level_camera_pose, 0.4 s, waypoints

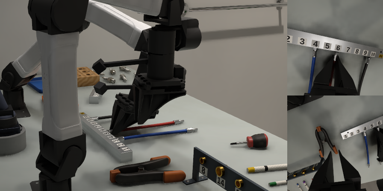R -3 358 983, -2 100 -1, -30 0 95, 21. L -69 458 1159, -30 95 -2, -48 -13 87, 10. Camera 1278, 1 30 95, 100 -2 0
R499590496498600499470500595021 L483615540470595498452487587010

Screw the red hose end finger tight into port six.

L482615540489593464453527584006
